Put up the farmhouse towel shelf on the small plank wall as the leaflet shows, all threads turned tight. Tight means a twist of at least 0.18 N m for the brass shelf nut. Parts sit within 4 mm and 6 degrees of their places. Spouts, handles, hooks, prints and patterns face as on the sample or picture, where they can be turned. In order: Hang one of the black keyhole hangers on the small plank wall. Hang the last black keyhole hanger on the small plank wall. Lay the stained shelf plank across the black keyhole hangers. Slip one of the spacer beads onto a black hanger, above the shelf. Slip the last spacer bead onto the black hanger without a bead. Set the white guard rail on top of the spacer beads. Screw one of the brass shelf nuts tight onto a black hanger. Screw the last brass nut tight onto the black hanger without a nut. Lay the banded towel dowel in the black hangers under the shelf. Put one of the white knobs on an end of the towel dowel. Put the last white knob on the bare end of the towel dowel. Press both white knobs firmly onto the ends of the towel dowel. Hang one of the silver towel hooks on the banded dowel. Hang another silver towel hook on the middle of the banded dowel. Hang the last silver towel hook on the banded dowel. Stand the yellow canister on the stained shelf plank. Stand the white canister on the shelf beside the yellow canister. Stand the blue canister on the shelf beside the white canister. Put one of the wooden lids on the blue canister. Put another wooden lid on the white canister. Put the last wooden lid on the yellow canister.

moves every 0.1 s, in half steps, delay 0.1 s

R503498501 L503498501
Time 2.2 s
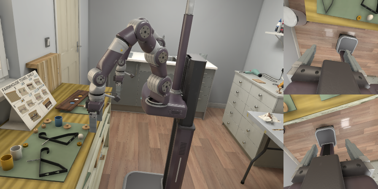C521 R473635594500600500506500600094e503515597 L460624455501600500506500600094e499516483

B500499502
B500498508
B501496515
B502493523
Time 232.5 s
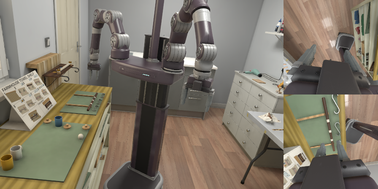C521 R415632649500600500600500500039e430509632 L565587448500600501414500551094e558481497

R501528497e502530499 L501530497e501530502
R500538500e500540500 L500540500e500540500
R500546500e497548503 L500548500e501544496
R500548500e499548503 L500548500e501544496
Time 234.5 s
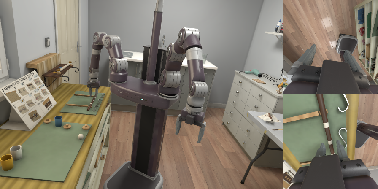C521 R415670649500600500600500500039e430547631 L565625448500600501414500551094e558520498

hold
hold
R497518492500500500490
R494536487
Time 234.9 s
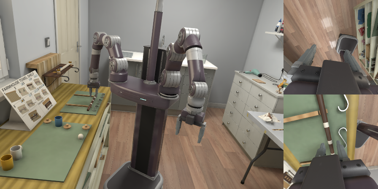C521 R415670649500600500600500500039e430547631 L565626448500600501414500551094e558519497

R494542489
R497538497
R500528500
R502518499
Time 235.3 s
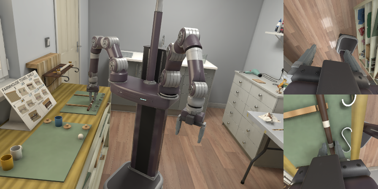C521 R414679647500600500600500500029e427555633 L565626448500600501414500551094e558520497

R500510500
R500506500
hold
hold
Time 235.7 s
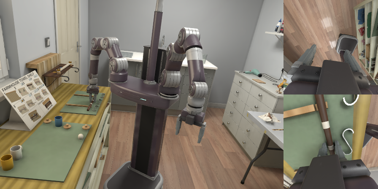C521 R414682647500600500600500500029e426557634 L565626448500600501414500551094e558520497

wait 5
R499500498500500500472
hold
R500498500
hold
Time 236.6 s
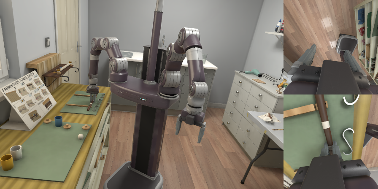C521 R414682647500600500600500500016e426558634 L565626448500600501414500551094e558520497

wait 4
R500494500
R500484500
R499470504
R498452513501500502500
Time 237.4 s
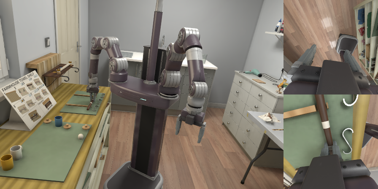C521 R414679647500600500600500500016e427556633 L565626448500600501414500551094e558520497

R480444528499502511500
R449448542496504525500
R427452558494504534500
R415454573497504541500
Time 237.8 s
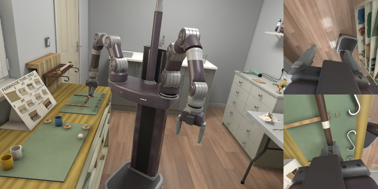C521 R406668655487599499599513498016e431549633 L565626448500600501414500551094e558520497

R411456582498502545500
R410454585500502544500
R412454584502500544500
R414454583504500545500
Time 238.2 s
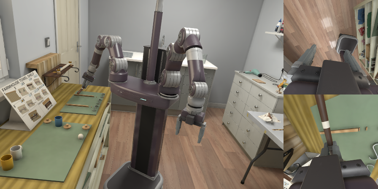C521 R387658672458591497591542496016e436552636 L565626448500600501414500551094e558520497

R419456580506498542500
R430460569506498536500
R446468554505500528500
R465480535504500520500
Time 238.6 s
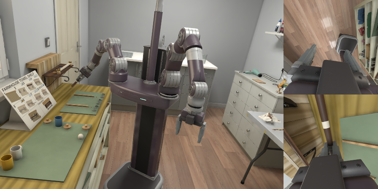C521 R370649688434575499575566500016e436562642 L565626448500600501414500551094e558520497

R482490516504500511500
R495496504
hold
hold
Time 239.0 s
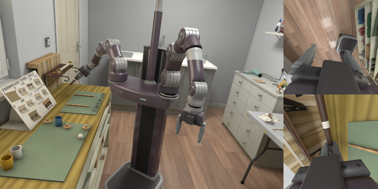C521 R366648691429570500570571501016e436566644 L565626448500600501414500551094e558520497

R497498499
R491500499
R483502499
R474504498
R468502498
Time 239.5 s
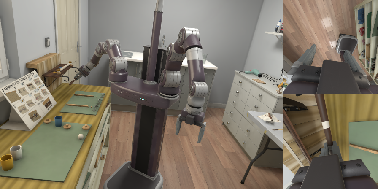C521 R364648692429570500570571501016e435567644 L565626448500600501414500551094e558520497

R465504497
R462500500
R462496500501502502500
R466490499
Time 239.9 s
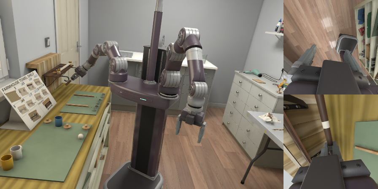C521 R356649691429571500571571501016e430571644 L565626448500600501414500551094e558520497

R468486498
R474480498
R480476498
R487476500
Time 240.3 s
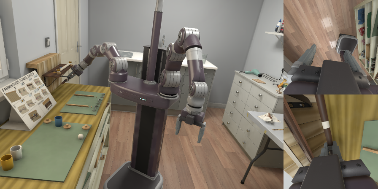C521 R349647691429570500570571500016e427572643 L565626448500600501414500551094e558520497

R494478500
R499478498
R506476498
R512480498
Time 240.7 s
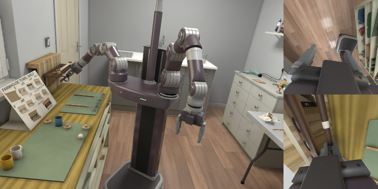C521 R347642691429570501570571500016e426569643 L565626448500600501414500551094e558520497

R516484499
R518488498
R520492498
R522498497
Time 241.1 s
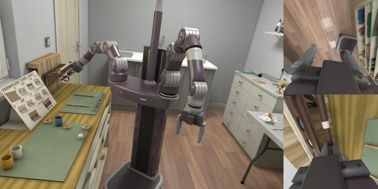C521 R350639691429570501570571500016e428565643 L565626448500600501414500551094e558520497

R521502499
R518508498
R515510499
R508510497
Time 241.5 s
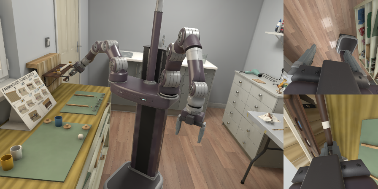C521 R354640691429570501570571500016e430564643 L565626448500600501414500551094e558520497

R503508497
hold
R502500499
hold
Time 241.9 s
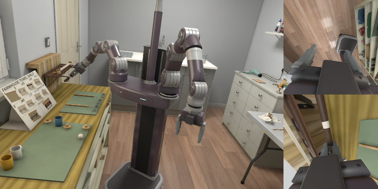C521 R355642691429570500570571500016e430565643 L565626448500600501414500551094e558520497

hold
hold
R501500497500500500529
hold
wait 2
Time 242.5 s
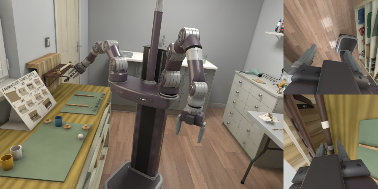C521 R356642691429570500570571500045e430566643 L565626448500600501414500551094e558520497

R500496500
hold
R506494498
R514486497
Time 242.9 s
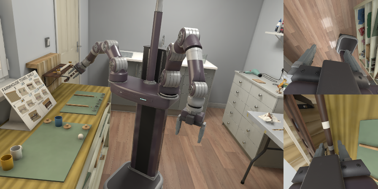C521 R355642691429570500570571500045e430566643 L565626448500600501414500551094e558520497

R523474488
R534466470496502499500
R537468441491506497500
R534474406486510496500
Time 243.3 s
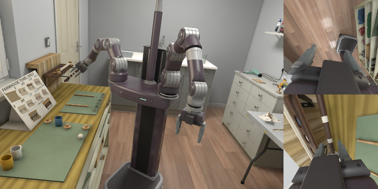C521 R361637687429570500570571498045e433559641 L565625448500600501414500551094e558520497

R531480382482510496500
R529484377481510494500
R524488376481508494500
R522492375481506494500
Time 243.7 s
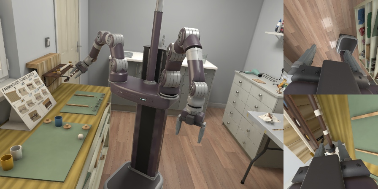C521 R368633663431572497572568483045e438544628 L565626448500600501414500551094e558519497

R517496374481504494500
R513500374481500494500
R507506374480498492500
R502512373482496491500
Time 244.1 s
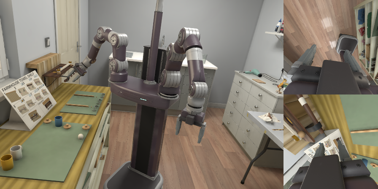C521 R371632636434575490574562473045e441536614 L565626448500600501414500551094e558519497

R498516374483494493500
R494520375482492491500
R490524375484490490500
R488528373484488490500
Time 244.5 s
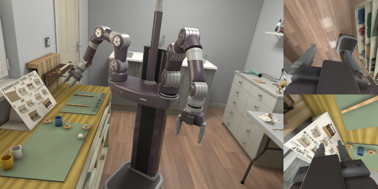C521 R370636608440577478579553469045e439535604 L565626448500600501414500551094e558520497

R486528374486486490500
R486528374486486490500
R488528373485486488500
R488528375487486487500
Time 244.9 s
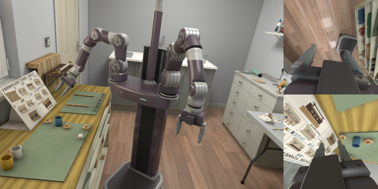C521 R367643581449579465586543472045e432538595 L565626448500600501414500551094e558520497

R486528376490488489500
R486526376490488489500
R489526377491490486500
R489528377491492486500
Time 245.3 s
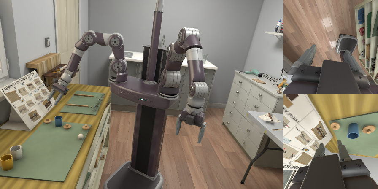C521 R365649554460580456592532477045e423542583 L565626448500600501414500551094e558520497

R487528378492494488500
R487526378494494487500
R487526378494496487500
R487526378494498487500
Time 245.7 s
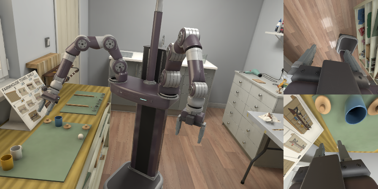C521 R362656527471582451596522480045e414549569 L565626448500600501414500551094e558520497

R485526379496500487500
R486526380496502487500
R485526379496504489500
R486526380498506488500
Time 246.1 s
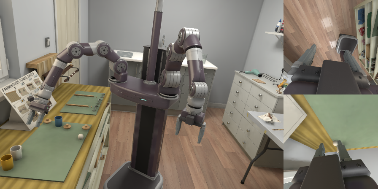C521 R359662500480583449597511479045e408558552 L565626448500600501414500551094e558519497

R488524386498508488500
R488522399497508491500
R489516422496506493500
R493510447497504497500
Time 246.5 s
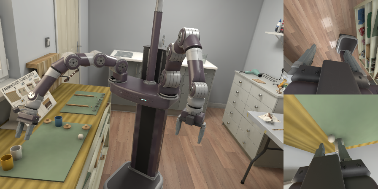C521 R356668477485585449597502475045e406571539 L565626448500600501414500551094e558519498

R497504472499502498500
R498500488
hold
hold
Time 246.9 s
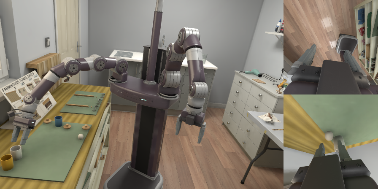C521 R356669472486585449596500473045e407578535 L565626448500600501414500551094e558519498

hold
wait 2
R503496503
hold
hold
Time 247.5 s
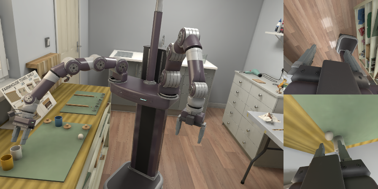C521 R356669472486585449596500473045e407577535 L565626448500600501414500551094e558519498

R501498502
hold
R501500502
R501508502
R499520503498500501500
R499532503498502501500
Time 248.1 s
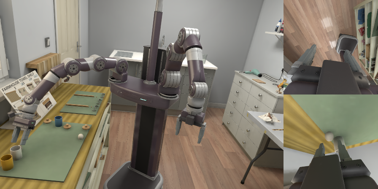C521 R356670472486585449596500473045e407578535 L565626448500600501414500551094e558519498

R499536503
R501530502
R501520502
R501510502
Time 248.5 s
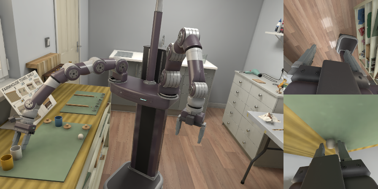C521 R355678472485584448596500473045e407586536 L565626448500600501414500551094e558519498

R501504504
R501500502
hold
hold
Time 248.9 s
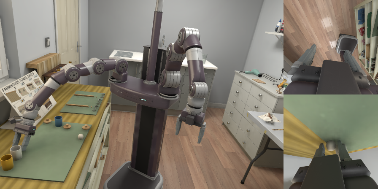C521 R355679472485584448596500472045e407588536 L565626448500600501414500551094e558519498

hold
R503498501500500500460
R503498501500500500460
R501498504500500500470
hold
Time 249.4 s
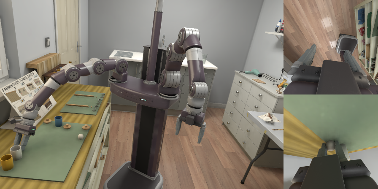C521 R355679472485584448596500473030e407588536 L565626448500600501414500551094e558519498

R501498502
hold
hold
hold
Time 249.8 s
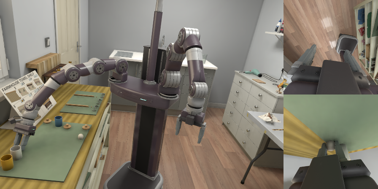C521 R355679472485584449596500473030e407588536 L565626448500600501414500551094e558519498

R503492501
R503478501
R503462503503496503500
R504452507509488508500
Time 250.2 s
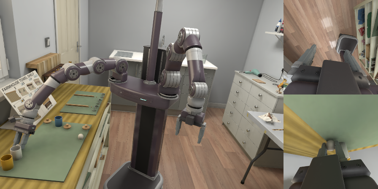C521 R355676472485584449596500473030e407586536 L565626448500600501414500551094e558519498

R509454510516478511500
R513466515527466518500
R516476518532458521500
R515480518537452522500
